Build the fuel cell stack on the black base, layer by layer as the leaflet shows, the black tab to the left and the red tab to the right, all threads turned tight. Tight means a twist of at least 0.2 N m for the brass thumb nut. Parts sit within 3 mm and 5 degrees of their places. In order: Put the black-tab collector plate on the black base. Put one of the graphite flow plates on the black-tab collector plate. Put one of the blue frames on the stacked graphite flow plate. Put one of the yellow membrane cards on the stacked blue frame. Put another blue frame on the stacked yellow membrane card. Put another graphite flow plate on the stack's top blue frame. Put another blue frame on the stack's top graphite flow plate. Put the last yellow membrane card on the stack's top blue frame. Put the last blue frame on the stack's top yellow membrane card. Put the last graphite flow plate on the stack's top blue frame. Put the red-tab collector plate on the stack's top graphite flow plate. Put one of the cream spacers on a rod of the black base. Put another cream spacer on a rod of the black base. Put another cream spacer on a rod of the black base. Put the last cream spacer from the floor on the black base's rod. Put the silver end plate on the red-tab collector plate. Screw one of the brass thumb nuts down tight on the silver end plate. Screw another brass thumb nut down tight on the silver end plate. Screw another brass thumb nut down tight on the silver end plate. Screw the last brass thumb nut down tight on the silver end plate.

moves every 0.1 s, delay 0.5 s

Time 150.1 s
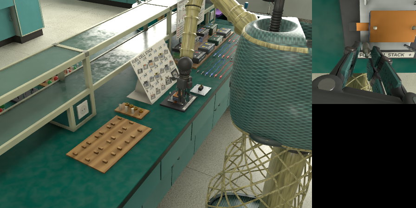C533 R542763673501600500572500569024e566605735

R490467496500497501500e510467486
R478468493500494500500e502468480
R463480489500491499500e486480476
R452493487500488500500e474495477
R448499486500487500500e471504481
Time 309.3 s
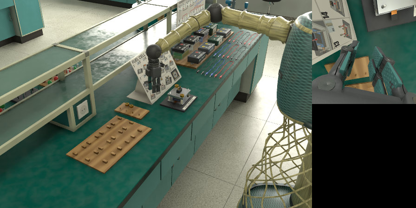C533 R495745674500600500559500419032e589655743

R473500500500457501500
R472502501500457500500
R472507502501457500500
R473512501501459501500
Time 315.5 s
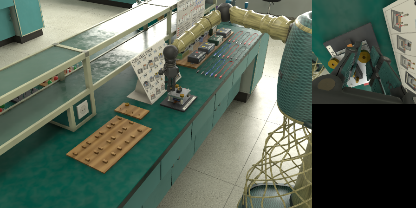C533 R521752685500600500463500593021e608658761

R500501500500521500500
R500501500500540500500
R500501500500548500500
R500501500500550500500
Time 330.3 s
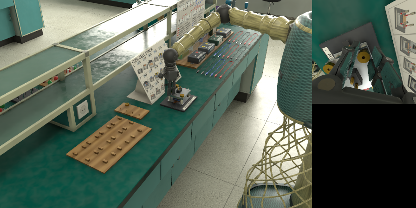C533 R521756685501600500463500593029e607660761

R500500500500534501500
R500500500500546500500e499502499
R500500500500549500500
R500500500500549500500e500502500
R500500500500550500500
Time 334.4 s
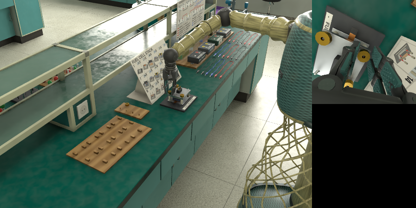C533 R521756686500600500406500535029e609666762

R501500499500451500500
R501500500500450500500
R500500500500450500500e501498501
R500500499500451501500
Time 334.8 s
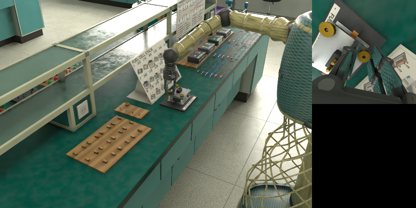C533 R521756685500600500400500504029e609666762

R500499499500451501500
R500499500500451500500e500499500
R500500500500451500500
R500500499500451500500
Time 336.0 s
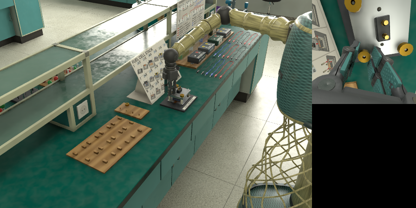C533 R521756685500600500563500422029e608663761

R500499500500451500500e500500500
R500500499500450500500
R501500499500450500500
R500499499500451500500e500499500
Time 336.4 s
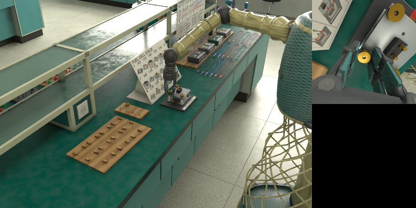C533 R521756685500600500599500487029e608662761

R500500499501451500500
R500500500501451500500
R500499499500451500500e500499500
R501500499500451500500
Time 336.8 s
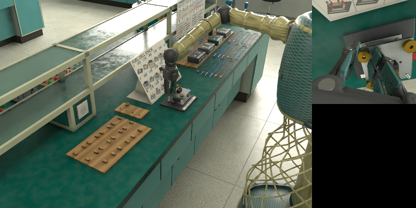C533 R521756686500600499581500559029e608661761

R501500500500460500500
R500499500500480500500
hold
hold
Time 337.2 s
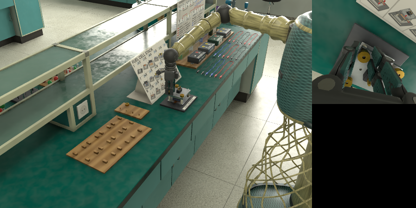C533 R521756685500600500518500598029e607660761

R500500499500500500489
hold
hold
hold
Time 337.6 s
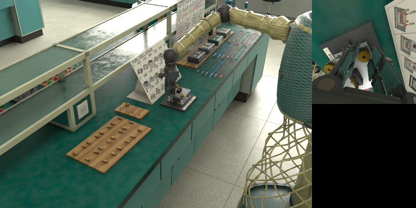C533 R521756686500600499463501593029e607660761

R500499500501510500500
R500499500501530500494e499503499
R500499500500544500500
R500499500500548500500
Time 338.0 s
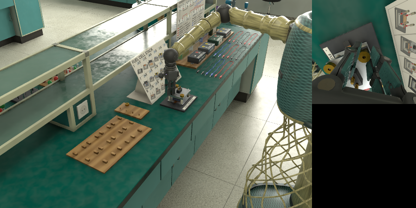C533 R521756685500600499463501593022e607660761

R500499500500549500500e500502500
R500499499500550500500
R500499500500550500500
R500499500500549500500
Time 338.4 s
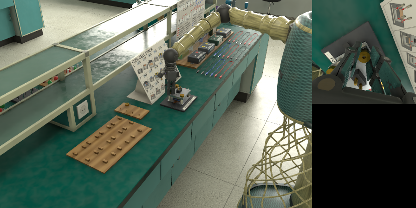C533 R521756685500600500483500599022e607660761

R500499500500549500500
R500499500500549500500
R500499500500549500500e502508501
R500499500500549500500
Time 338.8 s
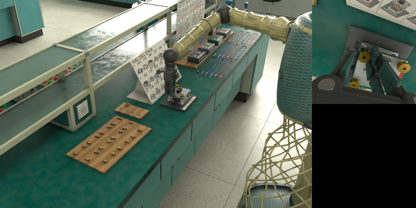C533 R521756685500600500556500583022e607661761

R500499500500550500500
R500499500500550500500e500502500
R500499500500549500500
R500499500500549500500e500502500
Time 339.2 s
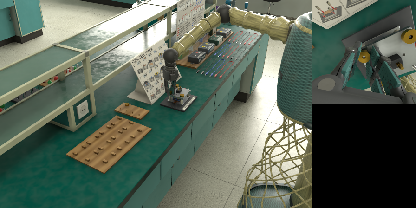C533 R521756685500600500598500522022e607660761

R500499500500550500500
R500499500500550500500e500502500
R500498500500549500500
R500498500500549500500e502504501
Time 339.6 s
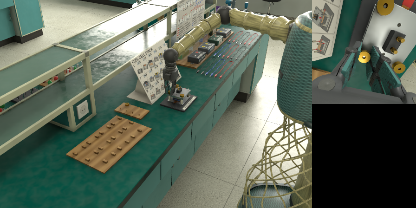C533 R521756685500600500586500448022e608663761

R500498500500549500500
R500498500500549500500
R500498500500550500500e500503500
R500498500500550500500
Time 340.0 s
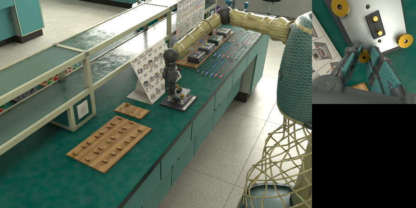C533 R521756685500600500527500404022e608663761

R500498500500550500500
R500498500500549500500e499502499
R500498500500549500500
R500498500500550500500
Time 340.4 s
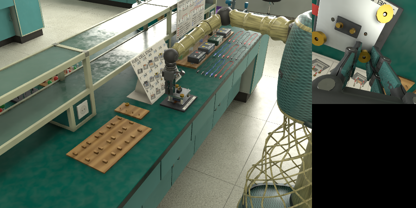C533 R521756685500600500453500412022e608664762

R500498500500548499500e499503499
R500498500500532499500
R500498500500512500500
hold
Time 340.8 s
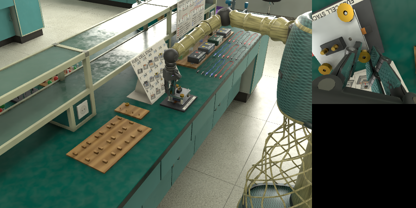C533 R521756685500600500405500469022e609666762

hold
R500498500500500500510
R500498500500500500507
hold
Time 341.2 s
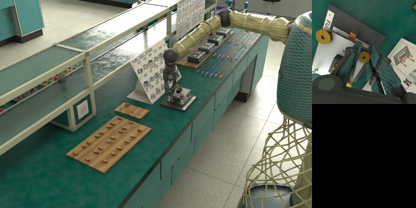C533 R521756685500600500405500533022e609667762

hold
R501500499501492500500
R500500499500472500500
R500500499500455500500e500499500
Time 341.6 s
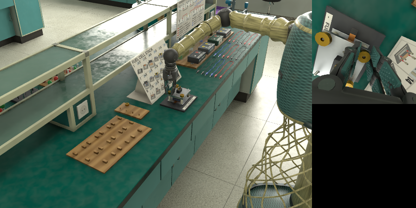C533 R521756686500600500406500535031e609667762

R501500500500450500500
R501500499500449500500
R500500499500449500500e500500500
R500499499500449500500
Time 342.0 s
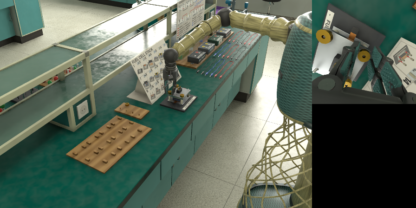C533 R521756685500600500403500524029e609666762

R500499500500449500500
R500500500500449500500
R500500499500450500500e500500500
R500499499500449500500
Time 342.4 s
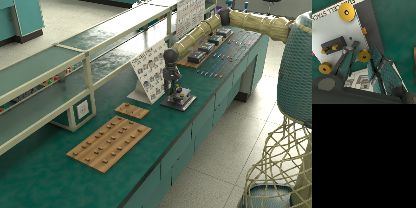C533 R521756685500600500413500450029e608665762

R500499500500449500500
R500499500500449500500
R500500499500449500500e500501500
R500500499500449500500
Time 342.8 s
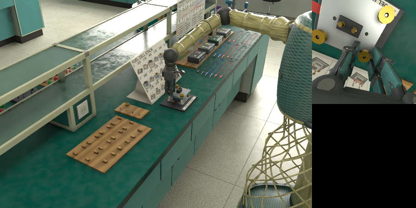C533 R521756685500600500474500403029e608664761

R501500500500449500500
R500499499500449500500
R500499499500449500500e500499500
R500499499500449500500
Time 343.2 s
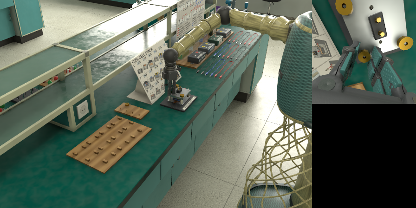C533 R521756686500600500550500414029e608663761

R500500500500450500500
R500500500500449500500e500501500
R500499499500449500500
R501499499500449500500
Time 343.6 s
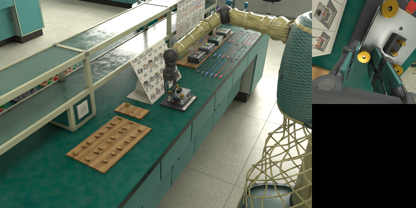C533 R521756685500600500597500474029e607662761

R500499499500449500500
R500500499500458500500e499501499
R500500500500478500500
R501500500500494500500
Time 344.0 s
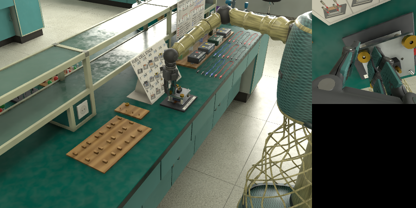C533 R521756686500600500586500550029e608662761

hold
R500499499500500500489
hold
hold
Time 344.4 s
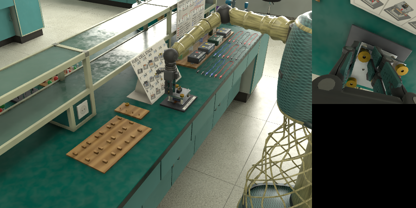C533 R521756685500600500537500593029e607661761

hold
R500500500500508500500
R500500500500527500494
R500500500500543500500
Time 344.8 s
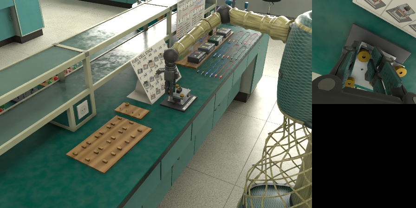C533 R521756685500600499534500594025e607661761

R500500500500549500500e500501500
R500500500500549500500
R500499500500549500500e500503500
R500499500500549500500
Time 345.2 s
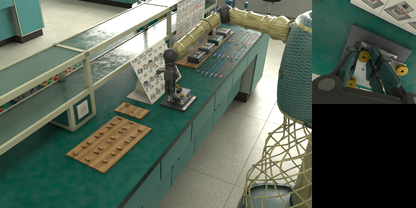C533 R521756685500600499545500590022e607661761

R500499500500549500500
R500499500500549500500e500504499
R500499500500549500500
R500499500500549500500
